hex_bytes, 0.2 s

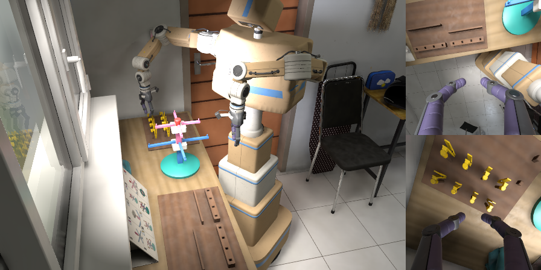R -325 1022 1719, 1 100 0, 64 -1 -77, 29, tips 0 -24 146, 0 23 146. L 129 827 1167, -1 100 0, -11 0 99, 27, tips 0 22 146, 0 -22 147. Base. Camera 1177, 0 57 82, 100 1 0

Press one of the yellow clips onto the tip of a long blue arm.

91B5DA9158007FD910C43800800800800800800800800800800800800C80800800800800800800800800800
